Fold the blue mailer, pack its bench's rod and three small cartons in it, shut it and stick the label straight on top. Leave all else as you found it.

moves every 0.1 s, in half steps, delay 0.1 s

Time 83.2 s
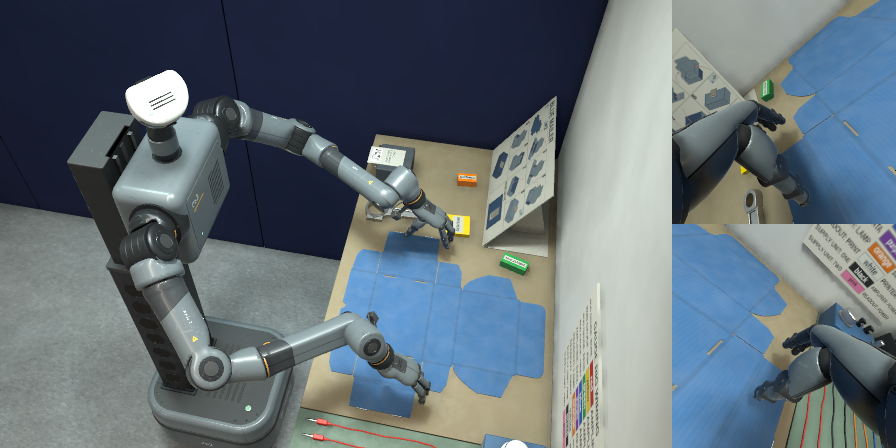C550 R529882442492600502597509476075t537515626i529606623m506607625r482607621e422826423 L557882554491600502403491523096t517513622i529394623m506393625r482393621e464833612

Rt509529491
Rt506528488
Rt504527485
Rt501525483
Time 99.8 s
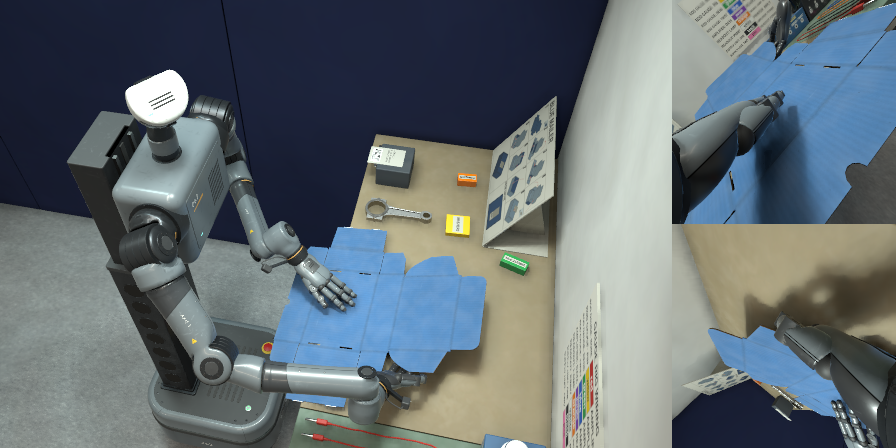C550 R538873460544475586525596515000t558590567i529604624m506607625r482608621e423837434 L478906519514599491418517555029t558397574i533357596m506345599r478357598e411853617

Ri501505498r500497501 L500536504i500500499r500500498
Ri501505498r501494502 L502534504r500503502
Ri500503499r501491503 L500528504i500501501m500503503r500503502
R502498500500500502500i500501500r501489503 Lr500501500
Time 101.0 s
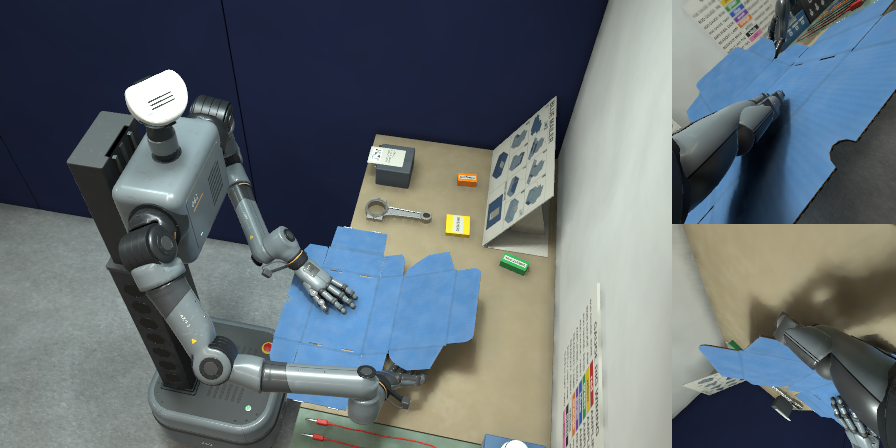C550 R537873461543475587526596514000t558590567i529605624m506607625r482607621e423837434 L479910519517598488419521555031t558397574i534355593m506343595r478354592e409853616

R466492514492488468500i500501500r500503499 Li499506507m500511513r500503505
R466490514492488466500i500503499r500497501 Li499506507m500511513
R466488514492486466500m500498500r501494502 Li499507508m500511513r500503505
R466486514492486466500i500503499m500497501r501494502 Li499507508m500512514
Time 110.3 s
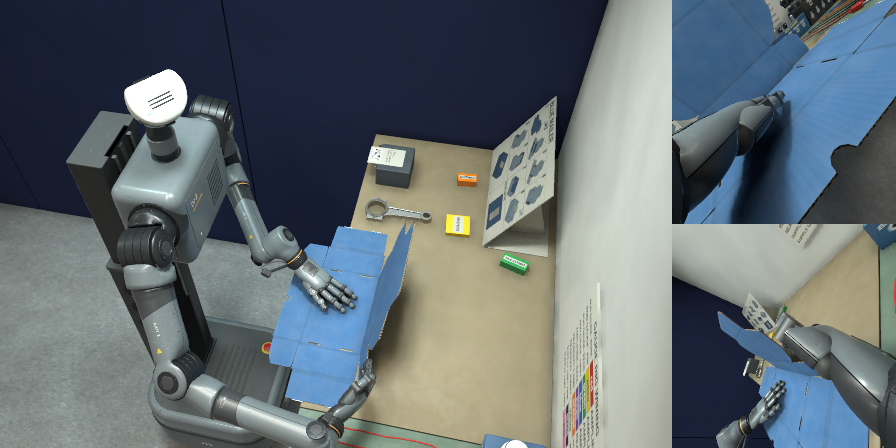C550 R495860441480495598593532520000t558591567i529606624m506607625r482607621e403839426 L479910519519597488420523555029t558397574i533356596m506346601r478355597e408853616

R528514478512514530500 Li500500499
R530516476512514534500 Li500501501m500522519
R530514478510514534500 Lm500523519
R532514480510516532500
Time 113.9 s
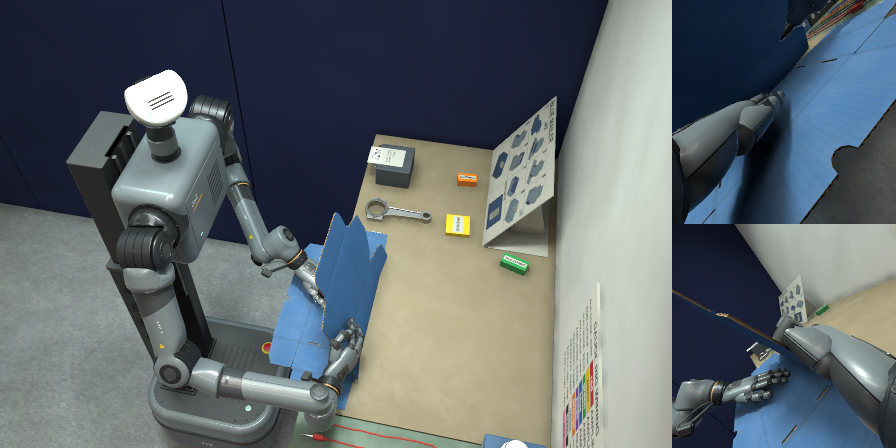C550 R487877474467523592591483537001t553589566i529606624m506607625r482608620e398851440 L479909519519597488420523555029t558397574i534356594m506347601r478356597e408853616

R482526504490486468500m500499500r500498501
R484526504490486468500m500498500r500497502
R486526502488486468500r500496503 Li500500501
R488526502488486468500m500498501r500495503
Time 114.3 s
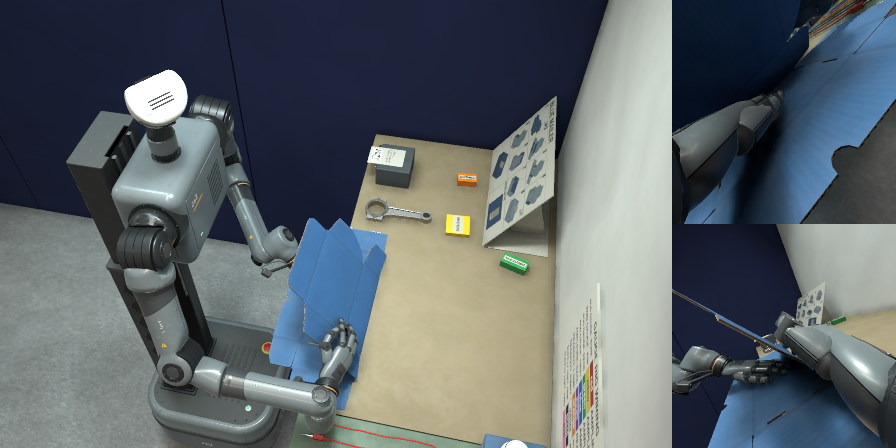C550 R483883474466538586580464547000t558590567i529606624m506607624r482607621e400851441 L479909519519597488420523555028t558397574i533357596m506347601r478355597e408853616

R488526502488488468500m500500501r500496502
R490528502486488468500m500501500r500497501e500498496
R490528504484488470500r500499499e498498494
R490530504484488472500m500500499r500503498
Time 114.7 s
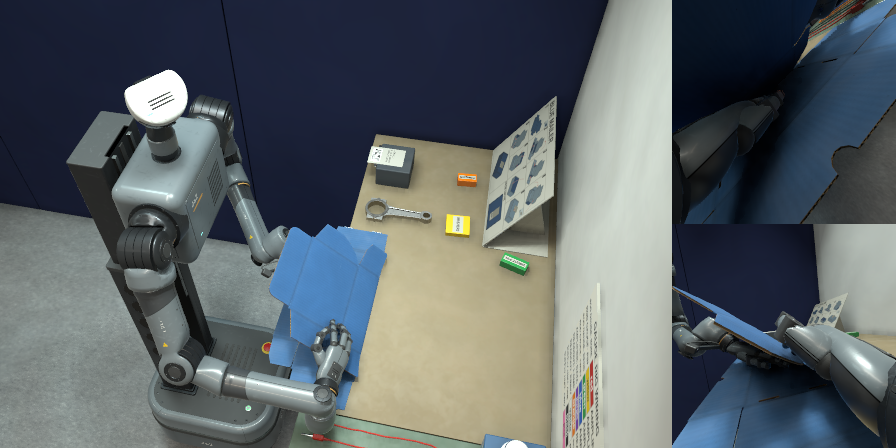C550 R480889474471553579565450558000t558590567i529606624m506607625r482607622e400851441 L479909519519597487420523555028t558397574i533357596m506347601r478356597e408853616

R492526504486492480500m500498500r500504497
R494518504492494492500m500494501r500501499 Li500501500m500524520
Ri499495502m500491503r500497500
Rm500491503r501493502
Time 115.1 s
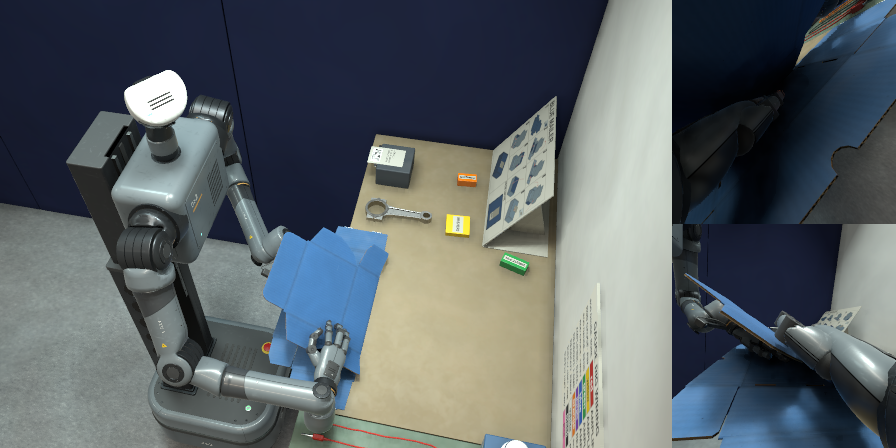C550 R480892473478563574553444564005t558590567i530611622m506612622r482611619e399851441 L479909519519597487420523555028t558397574i533357596m506347601r478355597e408853616

Rr501490503
Ri499494502m500491503r501493503
R494512506i499494502m500491503
Rm500491503r500495503
Rm500490503
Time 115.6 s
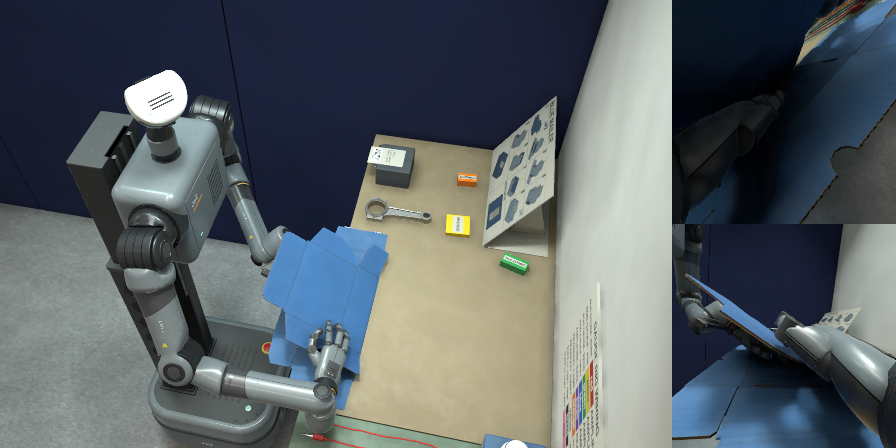C550 R480892474478563575552443564003t558590567i529609622m506611623r482608621e399851441 L479910519519597487420523555028t558397574i533357596m506347601r478355597e408853616

Rm500489502 Lm500525520
Rm500488502r501494502
Rm500488502
Rm500488502r500495501
Ri499495502r500498500 Li500500501
Rm500488502r500500499
Rr500500499
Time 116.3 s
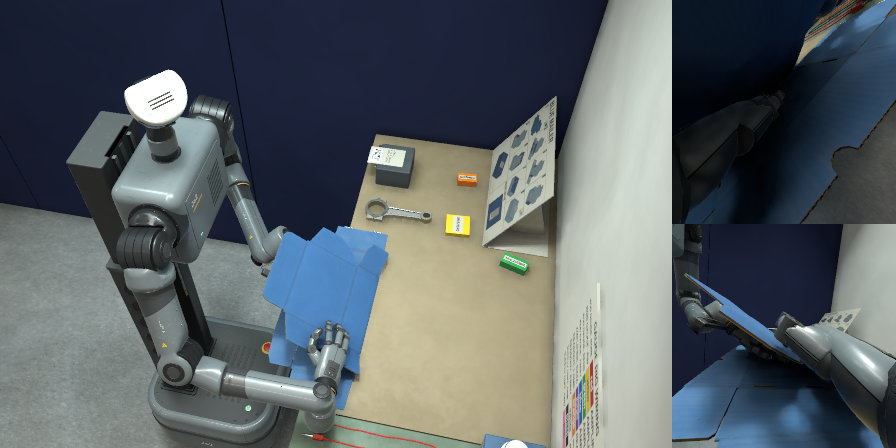C550 R480891474478563575552443563002t558590567i529608623m506609624r482607621e399851441 L479909519519597487420523555028t558397574i533357596m506347601r478355597e408853616

Rr500500499 Li500501501
Rm500489502r500499500
Rr500498501
Rr500497502
Rm500490502
Rr500496502
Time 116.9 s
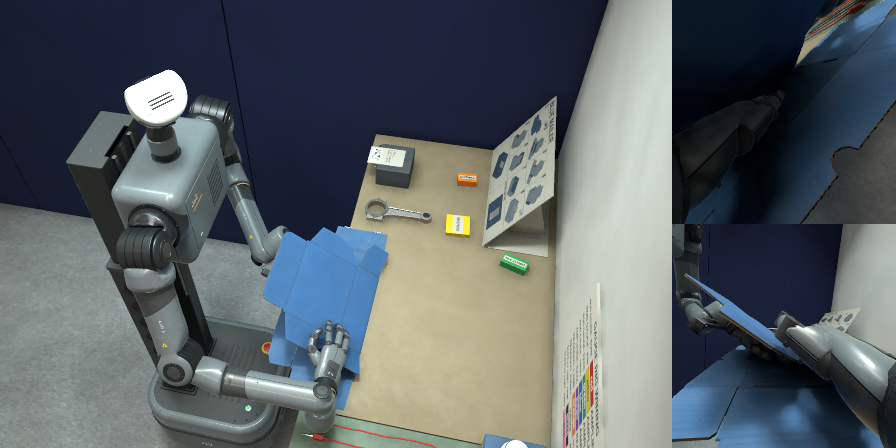C550 R480891474478563575553443563003t558590567i529608623m506610623r482608621e399851441 L479909519519597487420523555028t558397574i533357596m506347601r478355597e408853616

Rr500495502 Lm500525521
Rm500490503
Rm500491503r501495502
Li500501501
Rm500490502r500495501
Rm500489502r500497500
Rm500488502r500499499
Rm500487502
hold
Rr500498500
Rm500488502r500497501
Rr500497502 Lm500526521
Rr500496503 Li500501502
hold
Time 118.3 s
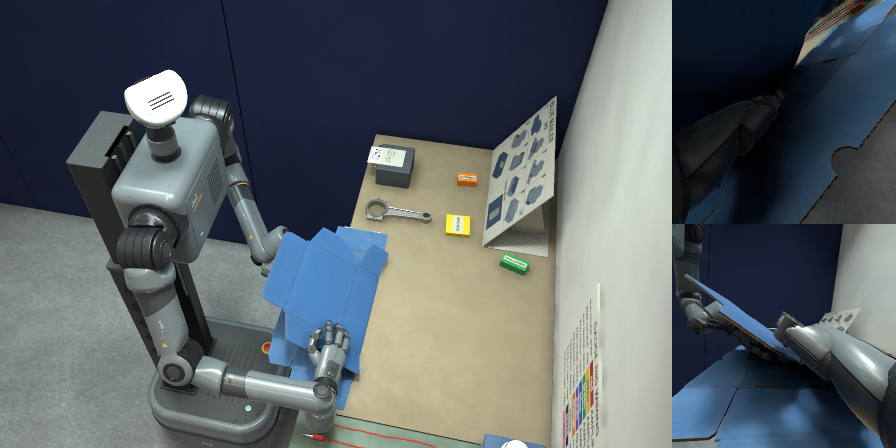C550 R480891474478563575552443563002t558590567i529608623m506609624r482607621e399851441 L479909519519597487420523555028t558397574i533357596m506347601r478355597e408853616

Rm500489502
Ri499495502 Li500501501
Rr500496500 Lm500526520
Ri499494502m500490502r500499499
Rr500501499 Li500500499
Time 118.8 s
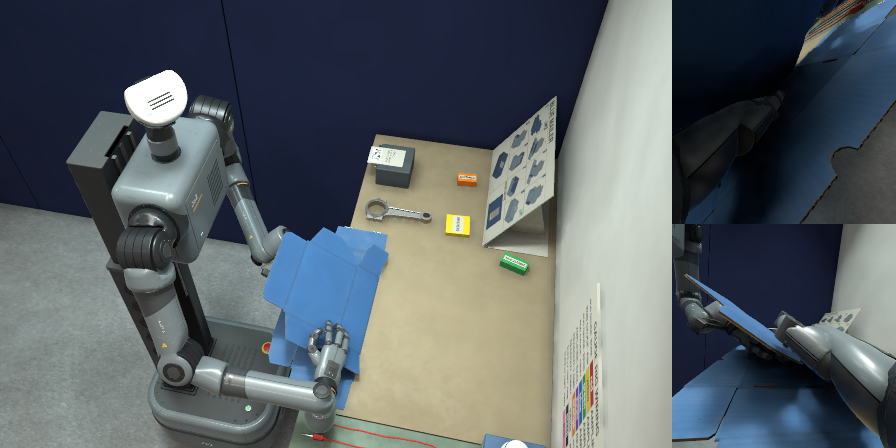C550 R480891474478563575552443563002t558590567i529608623m506609624r482607622e399851441 L479909519519597487420523555028t558397574i533357597m506347601r478355597e408853616

Rr500500499
Ri499495502m500491503 Li500501500
Rr500498500 Li500501501
Rr500497501 Li500500501
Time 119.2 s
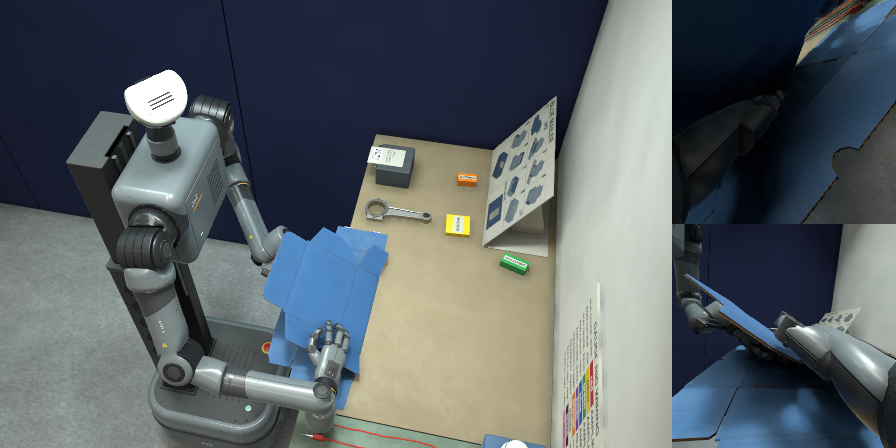C550 R480891474478563575552443563003t558590567i529608623m506610624r482608620e399851441 L479909519519597487420523555028t558397574i533357596m506347601r478356597e408853616

Ri499494502r500496503 Li500501502m500526521
Ri499493502m500488502r500495503 Li500500501
Rm500487502
Ri499495502 Li500500499
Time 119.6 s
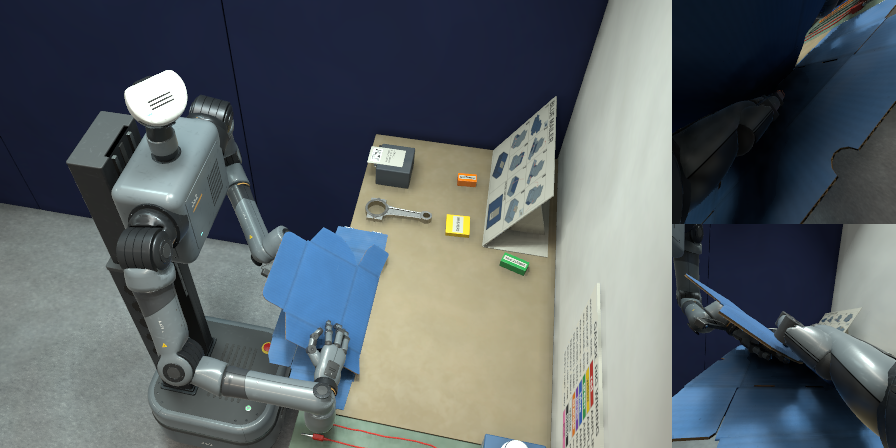C550 R480891474478563575552443563002t558590567i529608623m506609624r482607622e399851441 L479909519519597487420523555028t558397574i533357596m506347601r478356597e408853616

Li500501501m500526521
Rm500488502
Ri499494502r500496500 Li500500499
Ri499493502r500498499
Ri499494502r500500499 Li500499498
Ri499495502m500489502 Li500499498
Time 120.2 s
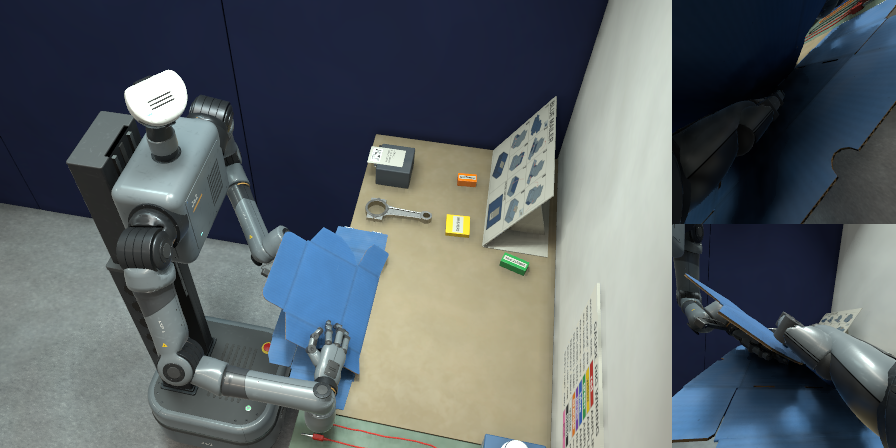C550 R480891474478563575552443563001t558590567i529607623m506608624r482606621e399851441 L479909519519597487420523555028t558397574i533358598m506347602r478356597e408853616

R498508502498500516500 Li500499498m500525521
R504494502506506532500m500490502r500500501 Li500499497
R512482500512512544500i499494502r500499502 Li500499497
R518474498516514548500i500497501m500492502r500498502 Li500499497m500525520
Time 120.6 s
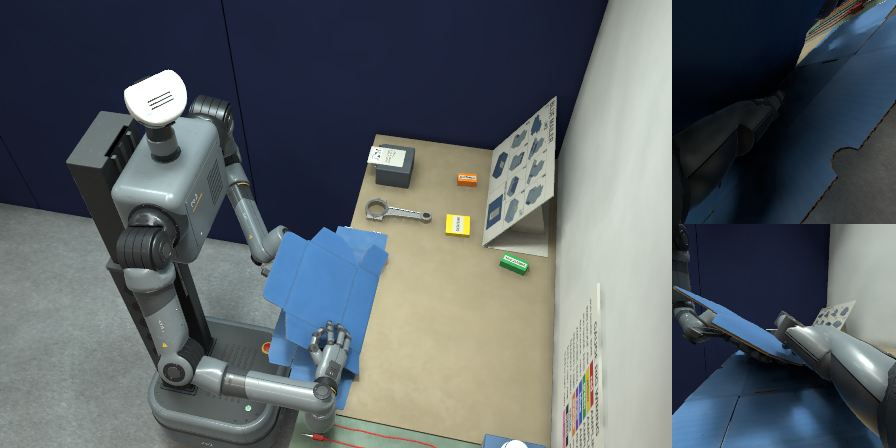C550 R480889474472556578562448559000t558590567i529603624m506606625r482607621e400851441 L479909519519597487420523555028t558397574i533358597m506347602r478356597e408853616

R522468494516516550500i500502499m500495502r500499501 Li500498496m500524520
R522466490516516548500i500504498m500501501r500500499 Li500498495
R524466486516518546500m500508499 Li500497494
R526466484514518546500i500501500m500511497 Li500497494
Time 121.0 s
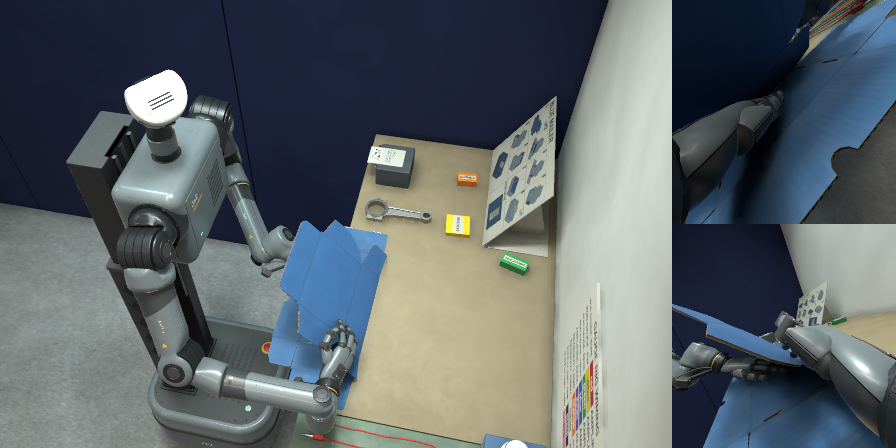C550 R484882473466535587583468546000t558590567i529604624m506602626r482606622e400851441 L479909519519597487420523555028t558397574i533356595m506347602r478356597e408853616

R526466482512518548500i500497501 Li500500501m500524520
R528466476512518548500i500497501m500502498 Li500502504m500524519
R526464462510518546500i500502499m500497500 Li500502504
R524462444510516544500i500501500m500496501 Li500502503
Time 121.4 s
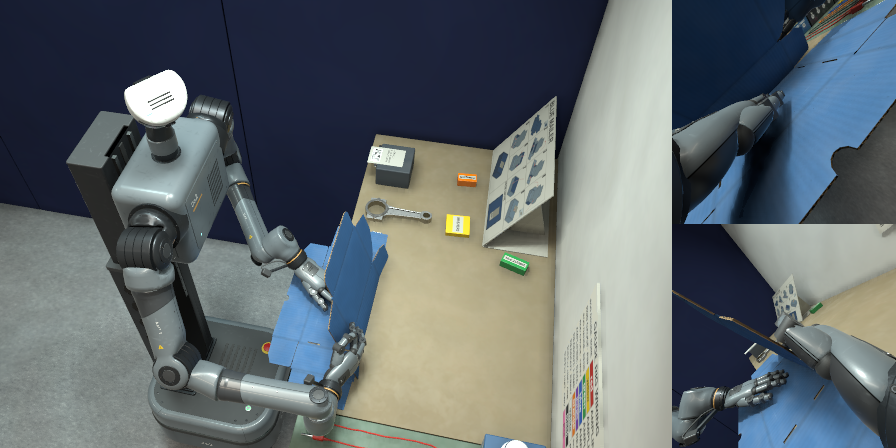C550 R489873469469516594595496532000t558590567i529602624m506611623r482607621e398849438 L479909519519597487420523555029t558397574i533356595m506347601r478356597e408853616

R520464426510516540500 Li500501501
R516466412510514534500i500499501
R515466406510512528500i500502499e512466460
R513468404510510526500 Lm500524520
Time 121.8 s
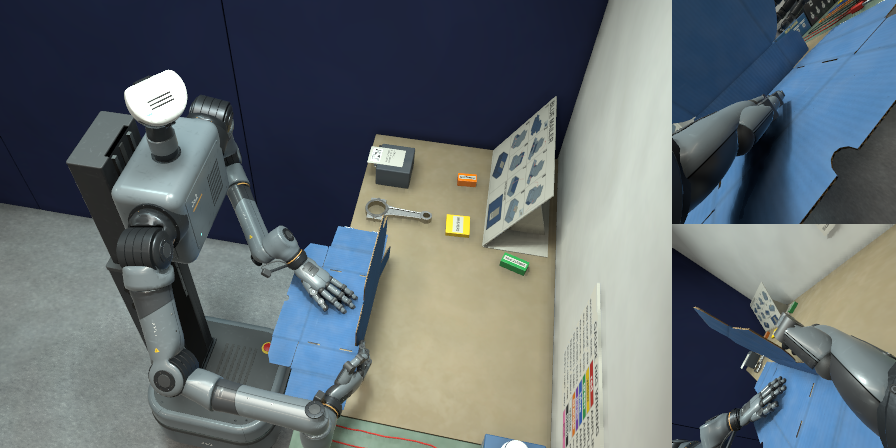C550 R493865453477502597595521522000t558590567i529604624m506608625r482607621e398845431 L479909519519597487420523555028t558397574i533357596m506347601r478356597e408853616

R508476426506508520500
R504490464502504510500
hold
Li500501501
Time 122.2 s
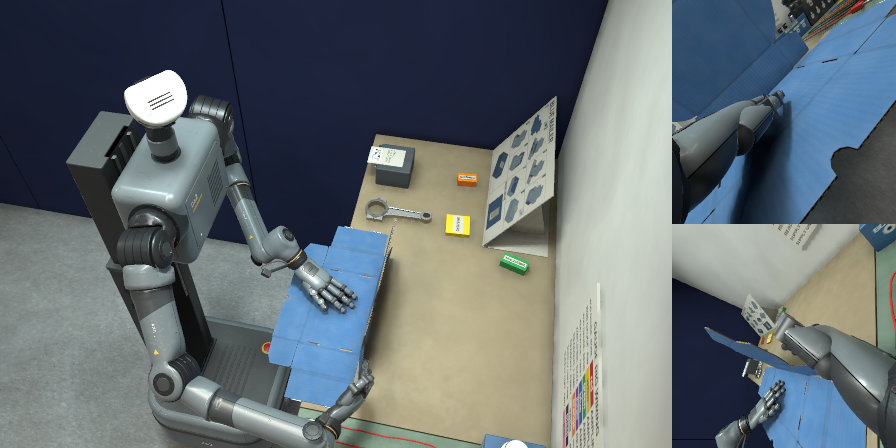C550 R494860440481495598593532519000t558590567i529602625m506608625r482607621e401839425 L479909519519597487420523555028t558397574i533357596m506347601r478356597e408853616

hold
R504502500
R504502498498498498500t506495505i500499500m500497500r500497500
R508510490486490486500t512481520i499494500m500491500r501491500 Lm500525520
R514518482474484470500t506465537i499490500m500488500r501488500 Li500501501
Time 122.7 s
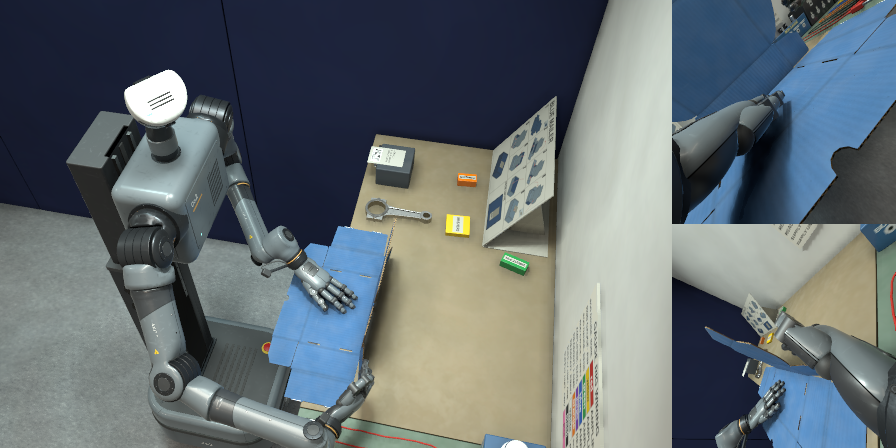C550 R494860440481496598593531519000t559590568i529601625m506607625r482606621e401839425 L479909519519597487420523555028t558397574i533357596m506347601r478355597e408853616

R516520478468480462500t482452546i499492499m500488500r501488500 Lm500525521
R516520478466480462500t448448540i499492499m500488500r501488500
R514520478466480462500t451463523i499490500m500488500r501488500 Li500501502
R514522480466480464500i499489500m500488500r501488500
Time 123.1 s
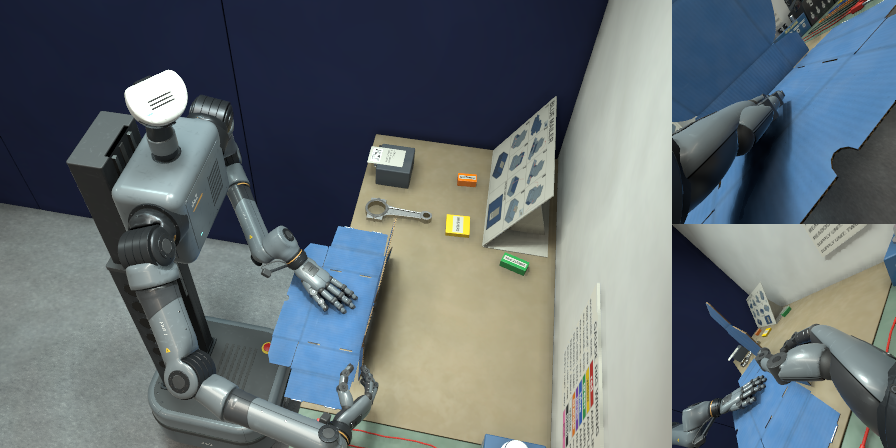C550 R497865436471523593595512527033t550543616i528590625m506593625r483592621e411835425 L479909519519597487420523555028t558397574i533357596m506347601r478356597e408853616

R516528488466480464500t488490501i499489500m500488500r501488500
R518534498464478462500t497497500i499489500m500488500r501488500 Li500500501
R520542510464478462500t499498500i500495500m500489500r501494500 Li500501501
R522548516466480462500t500502500i499494500m500495500r500495500 Li500502502
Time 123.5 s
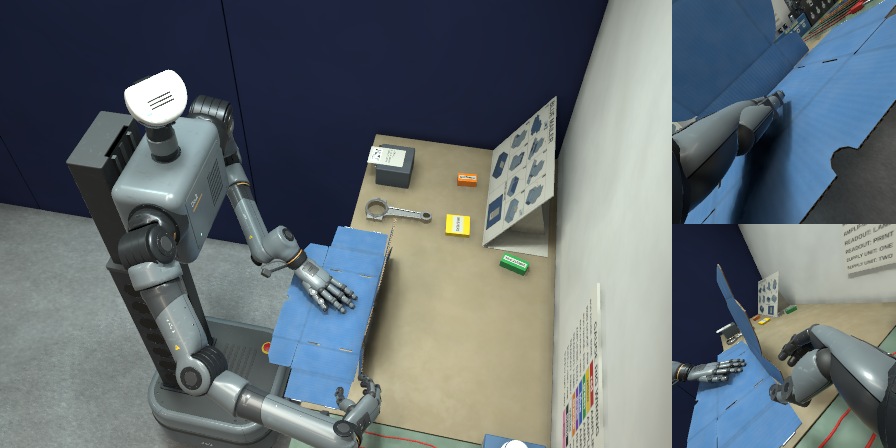C550 R499872433468554578591494541040t517521624i526577625m506578625r485577621e418832425 L479909519519597487420523555028t558397574i533357597m506347601r478356597e408853616

R522552522466480462500t500501500i500498500m500500499r500497500 Li499504505
R522554524466480462500t501508498i499494499m500499499 Li500500499
R522558528466480462500t500502499i500498499m500499500
R522556534468482466500t500506499i500496499m500497500 Lm500524519
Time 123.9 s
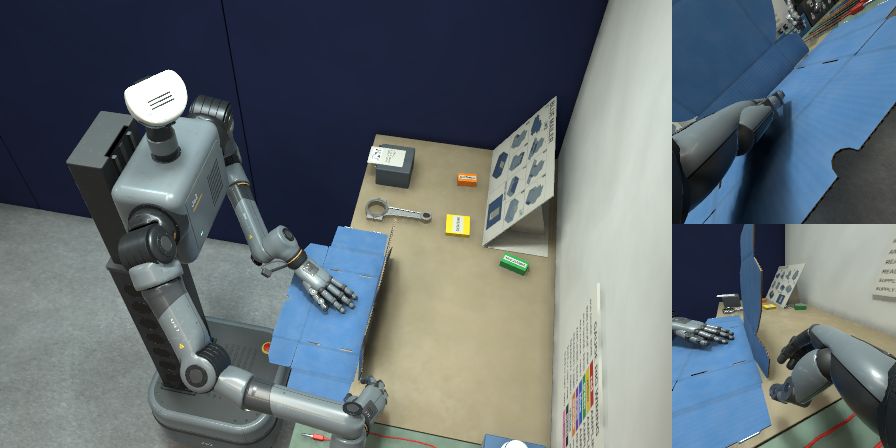C550 R504883436477579557579481558033t517523624i526572625m506573624r485572621e419834428 L479909519519597487420523555027t558397574i533358598m506348602r478356597e408853616

R522542552480488478500t499497501i500501501m500501501 Li500500499
R520528562492496490500i500501501m500499501
R512514544e494510508
R506506516498500500500t500498500m500499500
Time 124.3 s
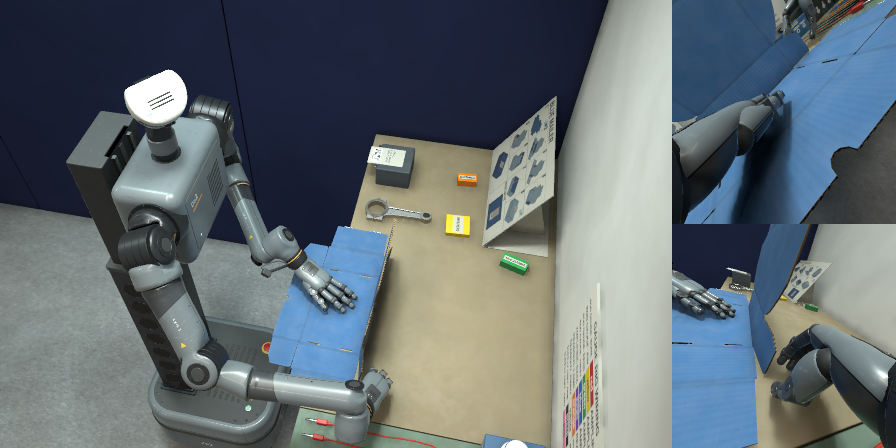C550 R508892446488590542570478568030t517525623i526570625m506572625r485571621e417839432 L479909519519597487420523555028t558397574i533358596m506347601r478356597e408853616

R502502500500500500500 Li500500501
hold
R498502498
R480500498
